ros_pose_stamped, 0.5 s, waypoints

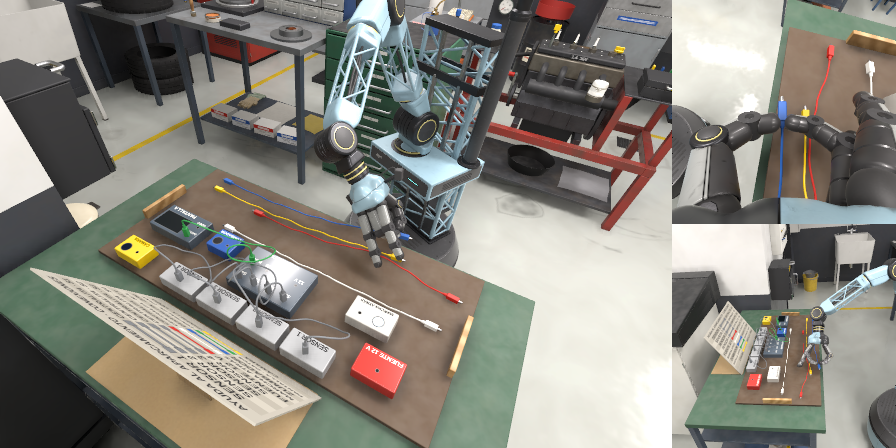R 552 451 59, -30 65 -70, 85 52 11, 4, tips 0 -17 158, 30 98 176, 0 11 160, -30 103 173. Base. Camera 1082 889 704, -44 -58 -68, -83 56 5
pose: {position: {x: 0.5524, y: 0.4511, z: 0.0594}, orientation: {x: -0.433, y: -0.813, z: -0.233, w: 0.311}}
gripper: {position: 0.0045}
thumb: {thumb_x: 0.0000, thumb_y: -0.0167, thumb_z: 0.1578}
index: {index_x: 0.0303, index_y: 0.0978, index_z: 0.1755}
middle: {middle_x: 0.0000, middle_y: 0.0111, middle_z: 0.1603}
ring: {ring_x: -0.0303, ring_y: 0.1031, ring_z: 0.1734}
base: {forward: 0.0000, left: 0.0000, turn_left: 0.000}

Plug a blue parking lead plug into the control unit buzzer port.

pose: {position: {x: 0.5852, y: 0.4432, z: 0.0879}, orientation: {x: -0.396, y: -0.850, z: -0.247, w: 0.246}}
gripper: {position: 0.0000}
thumb: {thumb_x: 0.0000, thumb_y: -0.0087, thumb_z: 0.1528}
index: {index_x: 0.0303, index_y: 0.0945, index_z: 0.1769}
middle: {middle_x: 0.0000, middle_y: -0.0009, middle_z: 0.1533}
ring: {ring_x: -0.0303, ring_y: 0.1075, ring_z: 0.1707}
base: {forward: -0.0002, left: 0.0000, turn_left: 0.000}
